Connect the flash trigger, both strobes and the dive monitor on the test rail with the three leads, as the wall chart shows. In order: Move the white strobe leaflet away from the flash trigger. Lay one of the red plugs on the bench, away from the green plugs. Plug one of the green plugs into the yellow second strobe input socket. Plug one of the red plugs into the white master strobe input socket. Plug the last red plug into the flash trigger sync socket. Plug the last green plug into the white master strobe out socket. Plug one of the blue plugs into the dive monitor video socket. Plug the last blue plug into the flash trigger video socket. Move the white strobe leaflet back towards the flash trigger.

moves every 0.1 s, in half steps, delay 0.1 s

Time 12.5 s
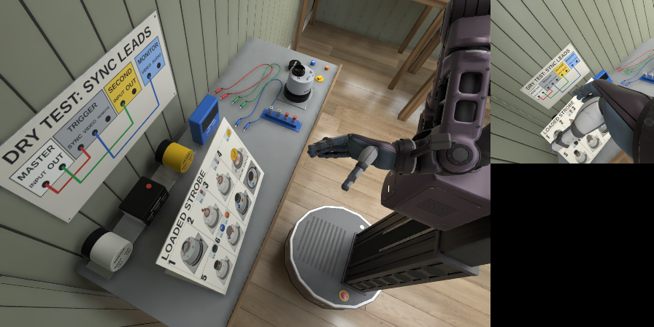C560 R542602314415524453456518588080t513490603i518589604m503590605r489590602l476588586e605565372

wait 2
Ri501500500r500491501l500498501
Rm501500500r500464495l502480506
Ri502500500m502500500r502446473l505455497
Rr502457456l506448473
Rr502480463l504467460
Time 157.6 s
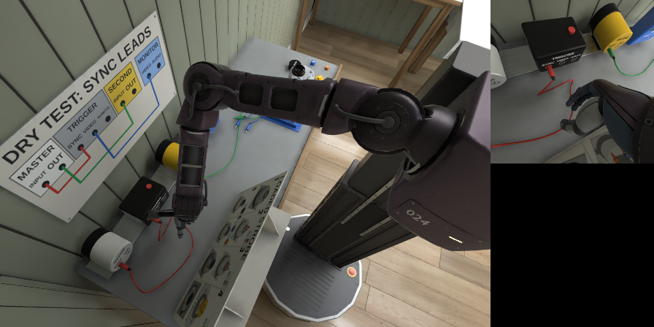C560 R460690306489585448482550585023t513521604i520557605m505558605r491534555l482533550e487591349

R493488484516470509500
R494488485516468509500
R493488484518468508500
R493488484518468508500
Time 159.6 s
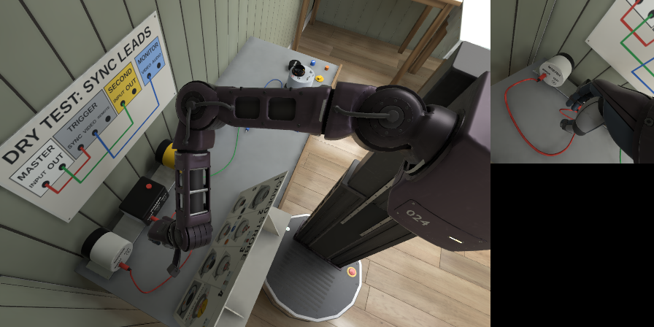C560 R453681295497600494409500542023t513521604i520557605m505558605r491534555l482533550e484594340

B498500500
B494499500
R502498501 B487498500
B480496500
B473495500
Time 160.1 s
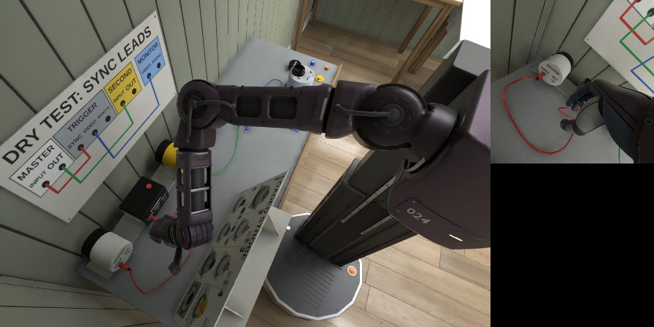C560 R454681297497600494409500542023t513521604i520557605m505558605r491534555l482533550e486594342

B467494500
B461494499
B456493499
B451492500
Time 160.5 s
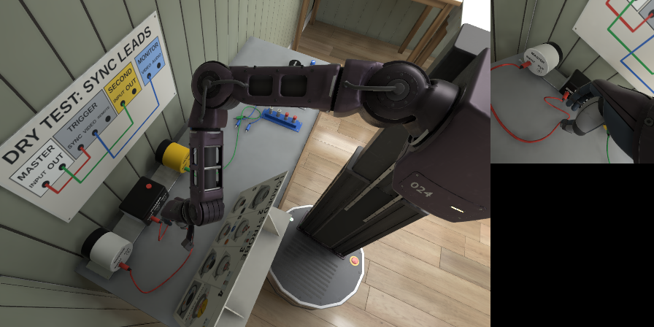C560 R460681311497600494409500542023t513521604i520557605m505558605r491534555l482533550e492594356

B446491500
B442490499
B439489499
B436489500
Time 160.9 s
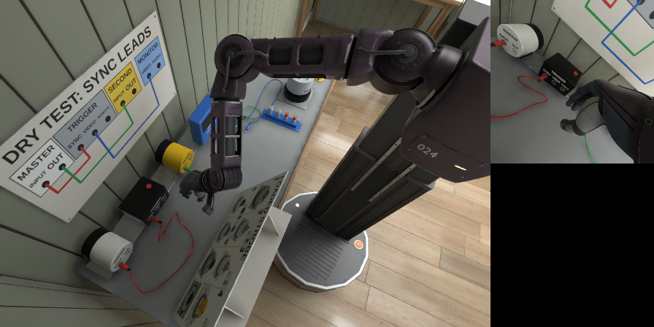C560 R471681333497600494409500542023t513521604i520557605m505558605r491534555l482533550e502594377

B432488500
B431488499
B430488499
B430488499
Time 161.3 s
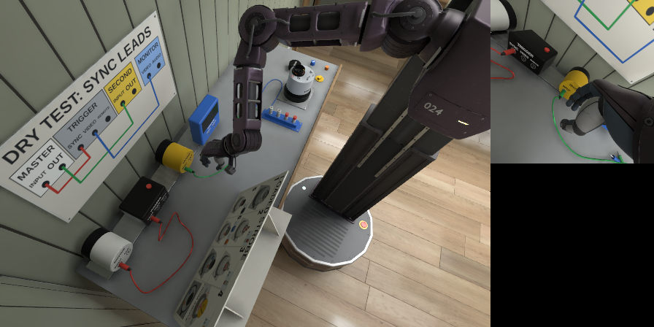C560 R483681360497600494409500542023t513521604i520557605m505558605r491534555l482533550e514594405

B431488500
B432489500
B433489499
B435489499
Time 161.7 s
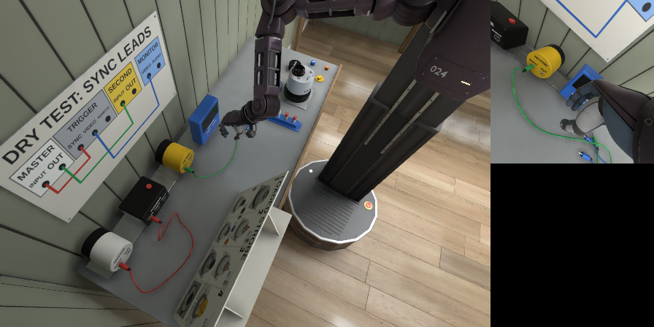C560 R497681389497600493409500542023t513521604i520557605m505558605r491534555l482533550e528594433

B439489500
B442490500
B447491499
B451492499
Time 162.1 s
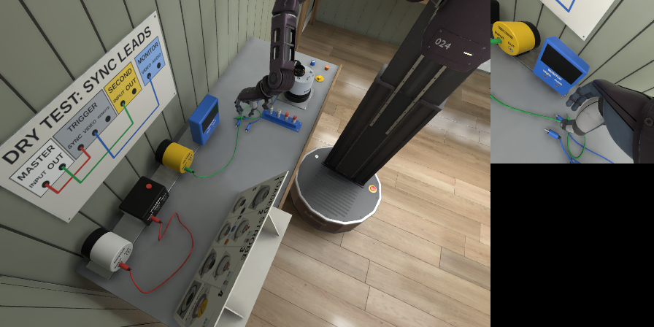C560 R509681415497600493409500542023t513521604i520557605m505558605r491534555l482533550e540594458

B457493500
B462493500
B468494500
B473495500
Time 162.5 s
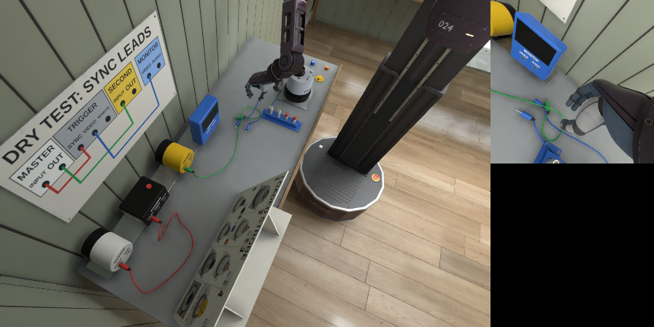C560 R517681433497600493409500542023t513521604i520557605m505558605r491534555l482533550e548594477

B480497500
B487498500
B494499500
hold
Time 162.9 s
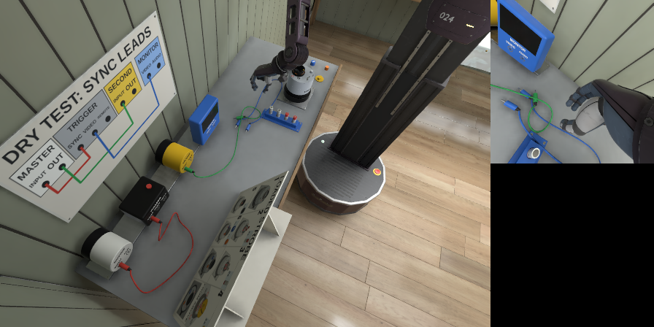C560 R521681442497600493409500542023t513521604i520557605m505558605r491534555l482533550e553594485

hold
hold
hold
hold
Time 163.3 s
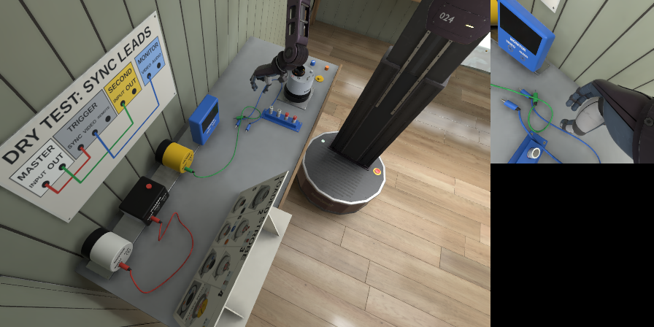C560 R521681441497600494409500542023t513521604i520557605m505558605r491534555l482533550e553594485

R490512510
R476528519
R469534524
R470532522
